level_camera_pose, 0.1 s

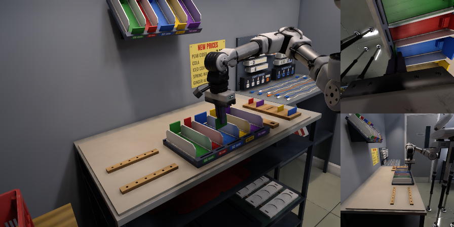R 163 344 784, 8 100 5, -55 0 84, 4. Base. Camera 484, -3 36 93, 100 9 0
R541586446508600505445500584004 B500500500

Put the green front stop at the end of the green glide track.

R532586437507600505445500584000
